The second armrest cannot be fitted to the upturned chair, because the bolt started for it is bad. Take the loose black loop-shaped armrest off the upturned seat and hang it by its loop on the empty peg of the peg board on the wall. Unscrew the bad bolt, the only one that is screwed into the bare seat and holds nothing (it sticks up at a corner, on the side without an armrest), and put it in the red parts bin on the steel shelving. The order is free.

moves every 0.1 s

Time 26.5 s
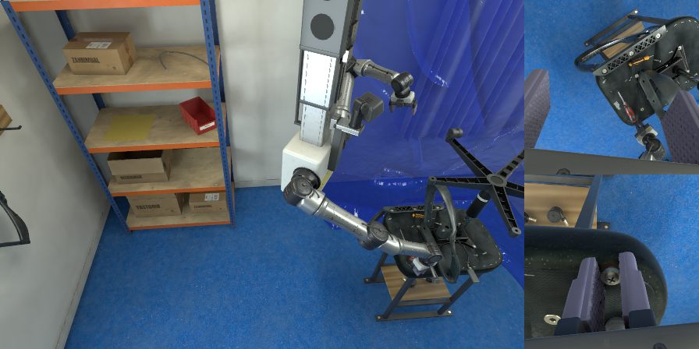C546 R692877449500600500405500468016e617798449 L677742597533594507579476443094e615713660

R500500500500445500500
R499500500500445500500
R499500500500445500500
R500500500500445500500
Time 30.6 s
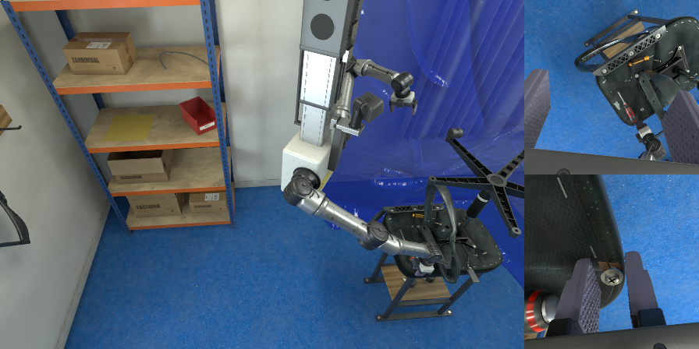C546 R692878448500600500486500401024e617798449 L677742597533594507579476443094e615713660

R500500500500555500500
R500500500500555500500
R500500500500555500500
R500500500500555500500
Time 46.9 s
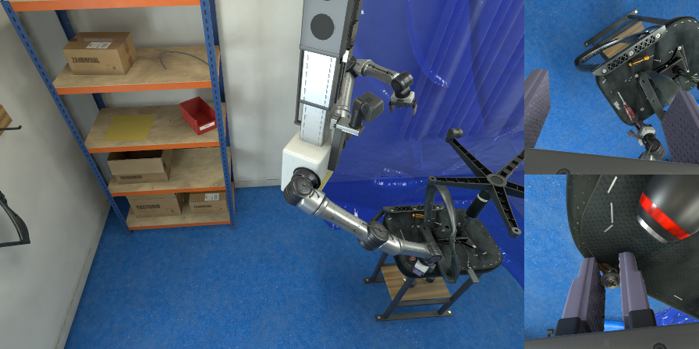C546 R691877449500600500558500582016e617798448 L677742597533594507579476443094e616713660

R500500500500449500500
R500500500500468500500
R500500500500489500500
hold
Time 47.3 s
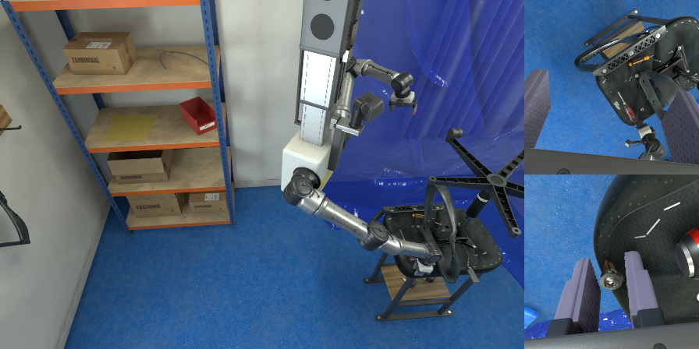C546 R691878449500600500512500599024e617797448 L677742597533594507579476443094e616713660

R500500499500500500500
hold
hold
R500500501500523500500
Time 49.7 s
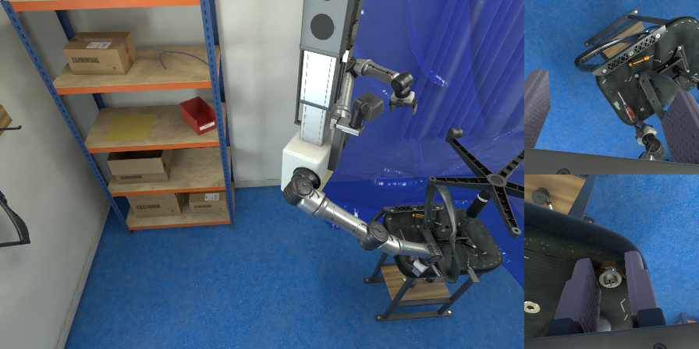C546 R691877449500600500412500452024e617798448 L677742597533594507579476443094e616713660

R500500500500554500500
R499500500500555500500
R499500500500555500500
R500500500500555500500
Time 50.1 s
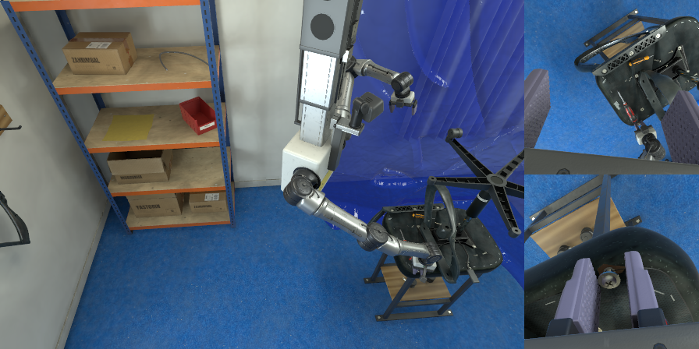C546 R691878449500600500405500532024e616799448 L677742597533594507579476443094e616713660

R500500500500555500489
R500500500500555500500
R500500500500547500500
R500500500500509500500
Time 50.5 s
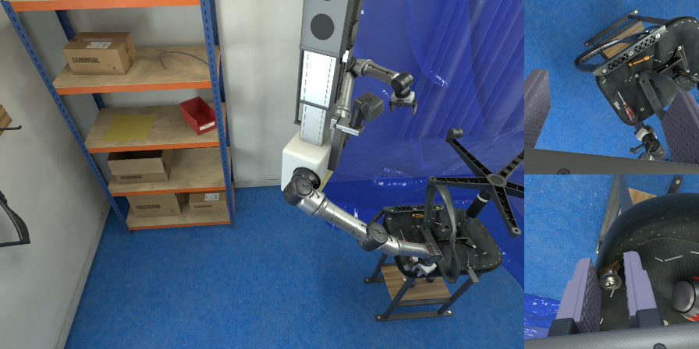C546 R691878449500600500449500586023e616799448 L677742597533594507579476443094e616713660

R500500500500468500500
R500500501500448500500
R500500502500444500500
R500500502500444500496
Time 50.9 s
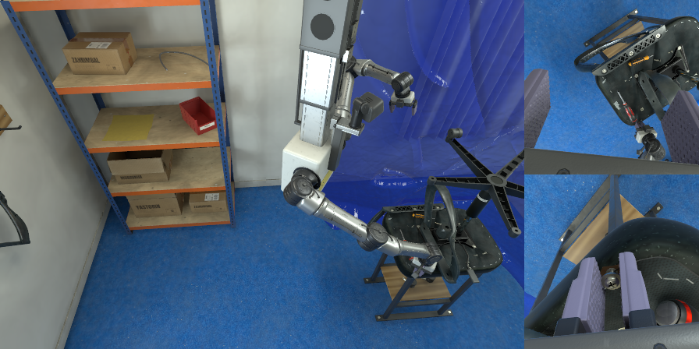C546 R692877448500600500411500547016e616799448 L677742597533594507579476443094e616713660

R499500501500445501500
R499500501500445501500
R499501500500445500500
R499501500500445500500
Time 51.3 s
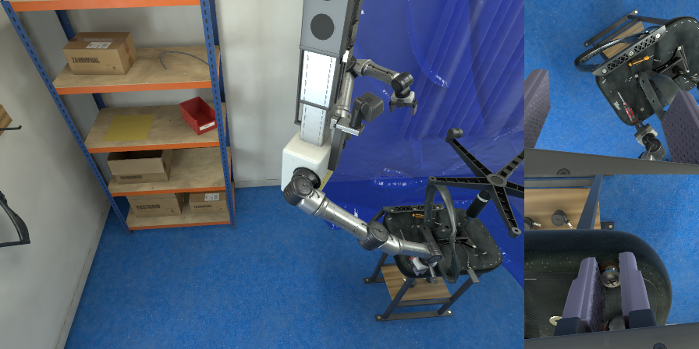C546 R692877449500600500406500466016e617798449 L677741597533594507579476443094e616713660

R499501499500445500500
R499500500500445500500
R499500500500445500500
R500500499500445500500
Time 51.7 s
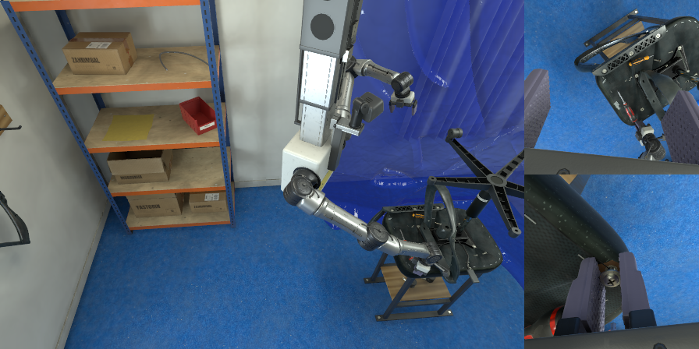C546 R691878449500600500462500408016e617798448 L677742597533594507579476443094e616713660

R500500500500444500500
R500500500500445500500
R500500500500445500500
R500500501500445500500
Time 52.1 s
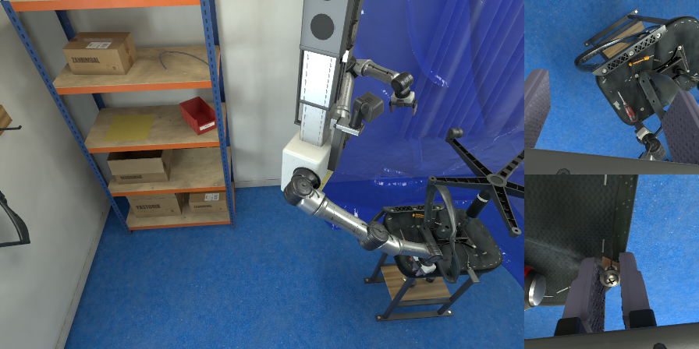C546 R691877448500600500543500410016e617798448 L677742597533594507579476443094e616713660

R500500501501445500500
R500500501501445500500
R500500501500445500507
R499501501500445500506
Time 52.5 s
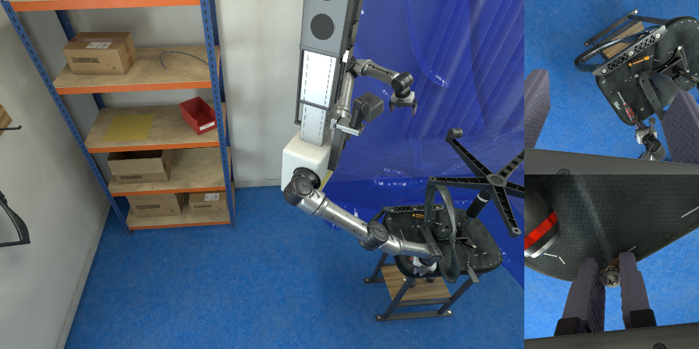C546 R692877448500600500596500471016e617798448 L677742597533594507579476443094e616713660

R499501501500445500500
R499501500500445500500
R499500500500445500500
R499500500500445500500
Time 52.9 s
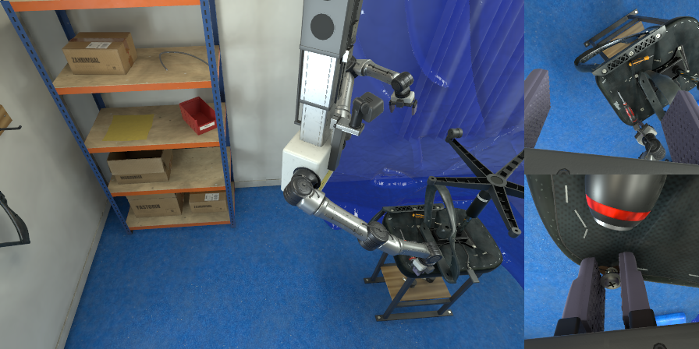C546 R692877449500600500586500551016e617798448 L677742597533594507579476443094e616713660

R499500499500445500510
R500500499500445500508
R500500499500449500500
R500500500500468500500
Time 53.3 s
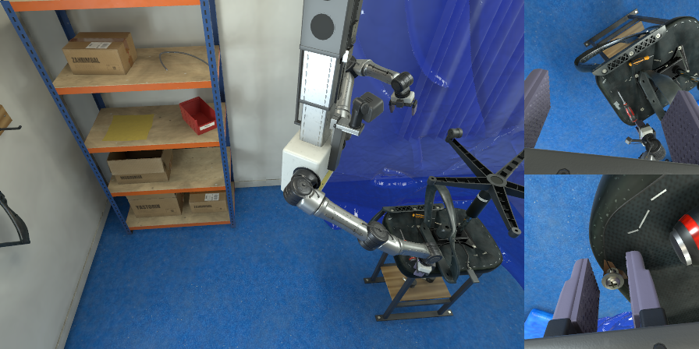C546 R691878449500600500522500598024e617798448 L677742597533594507579476443094e616713660

R500500500500488500500
hold
hold
hold
hold
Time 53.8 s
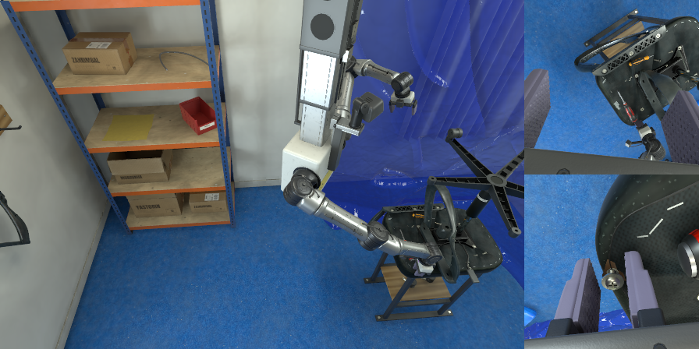C546 R691878449500600500511500599024e617798448 L677742597533594507579476443094e616713660

R500500501500524500500
R500500501500547500500
R500500500500554500500
R500500499500555500500
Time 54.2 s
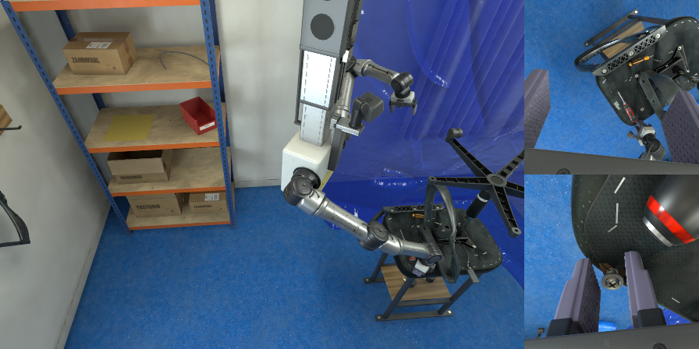C546 R691877449500600500570500572024e617798448 L677742597533594507579476443094e616713660

R500500500500555500500
R500500500500555500500
R500500500500555500500
R500500500500555500500
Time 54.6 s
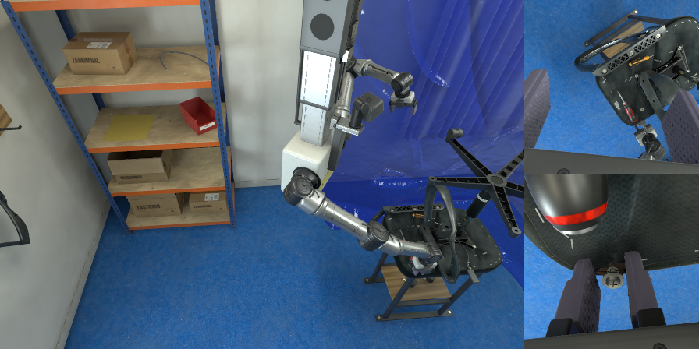C546 R691877449500600500600500497024e617798448 L677742597533594507579476443094e616713660

R500500500500555500500
R500500500500555500500
R500500500500555500500
R500500500500555500500
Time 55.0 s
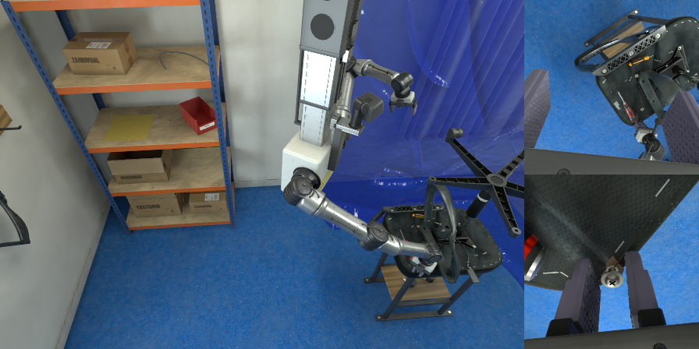C546 R691877449500600500572500431024e617798448 L677742597533594507579476443094e616713660

R500501500500555500500
R500501500500555500500
R499500501500555500500
R499499500500555500500
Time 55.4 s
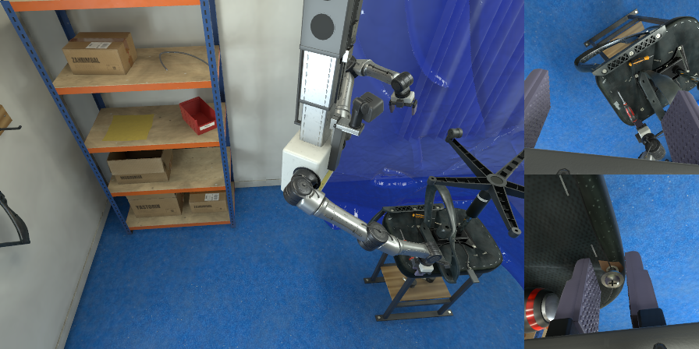C546 R691878449500600500487500401024e616798448 L677742597533594507579476443094e616713660

R500500499500555500500
R501500500500556500500
R500500501500555500500
R500500500500555500500
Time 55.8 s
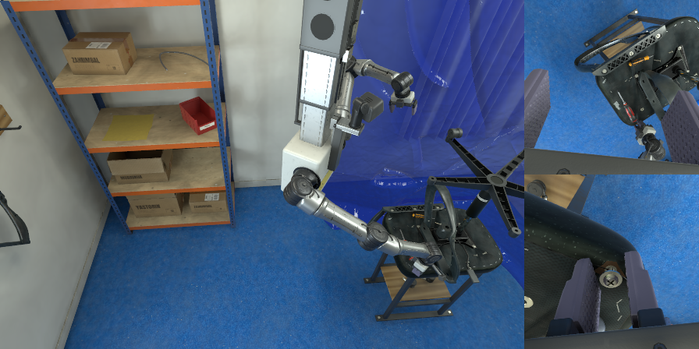C546 R691878449500600500418500443024e616798448 L677742597533594507579476443094e616713660

R500500499500555500500
R500500500500555500500
R500500501500555500500
R500500500500555500500
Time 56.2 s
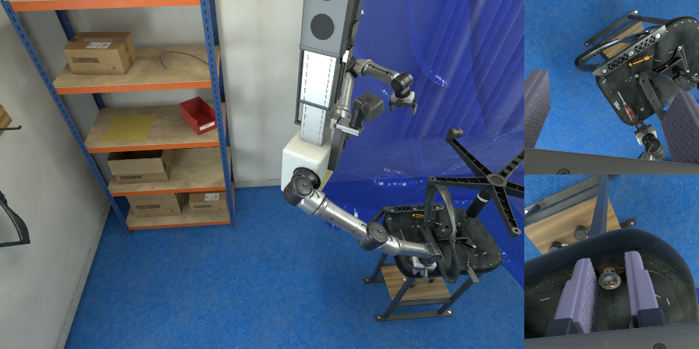C546 R691878449500600500403500523024e616799448 L677742597533594507579476443094e616713660

R500500500500555500500
R500500500500555500489
R500500500500555500500e501497499
R500500500500548500500
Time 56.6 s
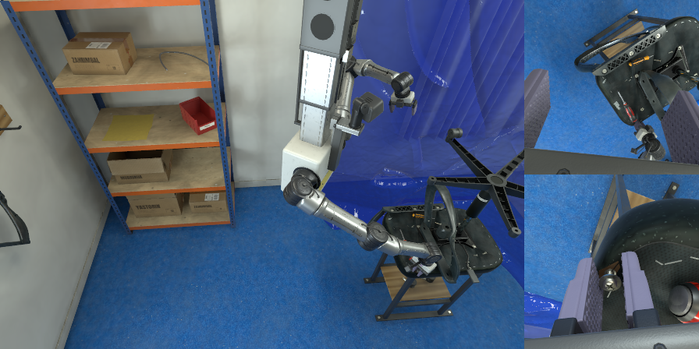C546 R691878448500600500450500587017e616798448 L677742597533594507579476443094e616713660

R500499500500509500500
R500500501500467500500
R500500501500448500500
R499500501500445500496
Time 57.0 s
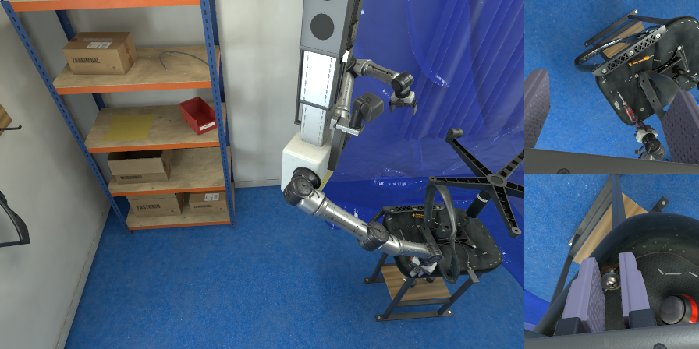C546 R692878448500600500424500564016e617798448 L677742597533594507579476443094e616713660

R499500501500445500500
R499500501500445501500
R499500501500445501500
R499500501500445500500
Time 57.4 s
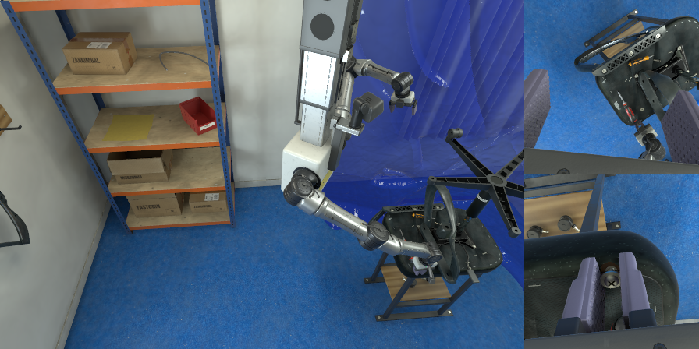C546 R692877449500600500403500477016e617798448 L677741597533594507579476443094e615713660

R499500500500445500500
R499500499500445500500
R499501499500445500500
R500501499500445500500
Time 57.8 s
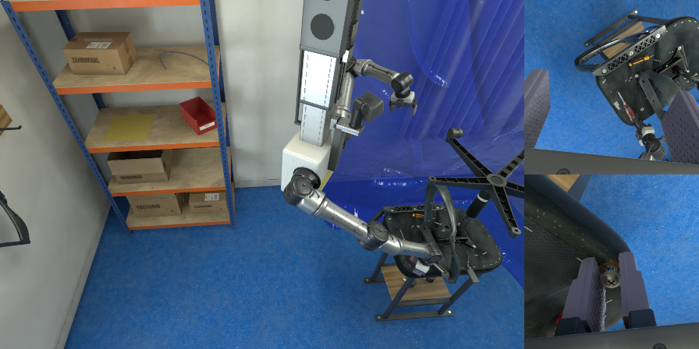C546 R691877449500600500452500412016e617798448 L677742597533594507579476443094e615713660

R500500500500445500500
R500500500500445500500
R500500500500445500500
R500500500500445500500
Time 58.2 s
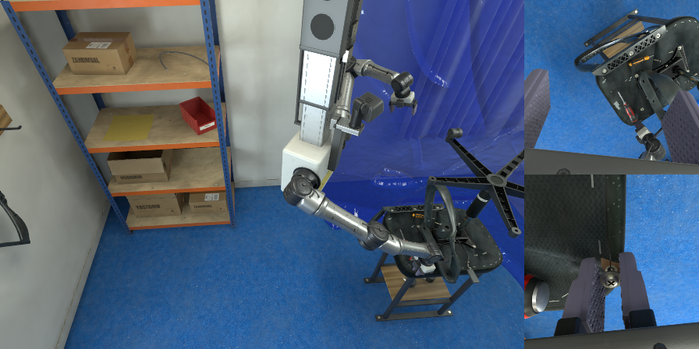C546 R691877448500600500532500405016e617798448 L677742597533594507579476443094e616713660

R500500501500445500507
R500500501501445500506
R499500501501445500500
R499500501500445500500
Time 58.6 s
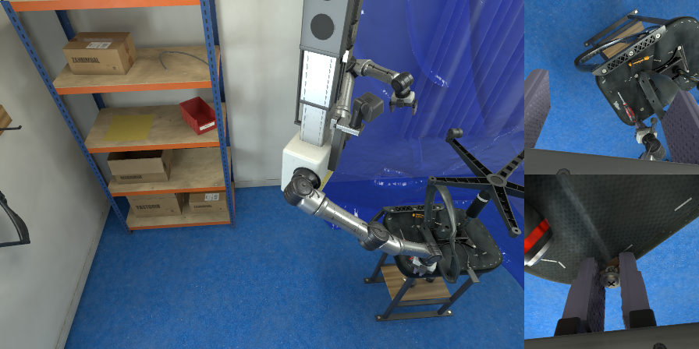C546 R692877448500600500592500461016e617798448 L677741597533594507579476443094e616713660

R499501501500445500500
R499501501500445500500
R499501501500445500500
R499501500500445501500
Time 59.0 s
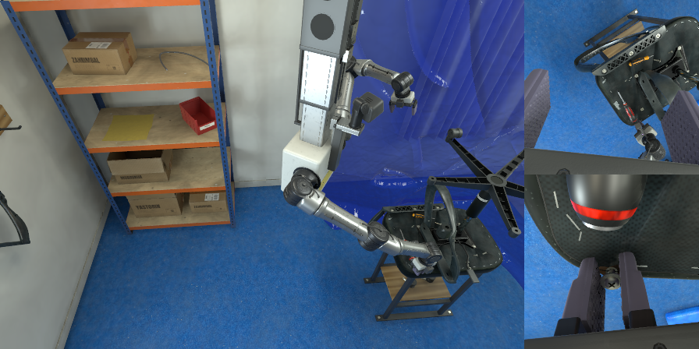C546 R692877449500600500591500541016e617797448 L677742597533594507579476443094e616713660

R499500500500445501500
R499500500500445500510
R499500500500445500508
R500500499500449500500
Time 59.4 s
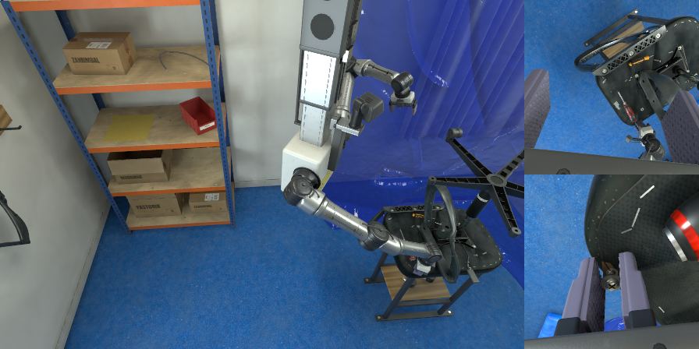C546 R691877449500600500531500595016e617797448 L677742597533594507579476443094e615713660

R500500500500468500500
hold
R500500500500498500500
hold
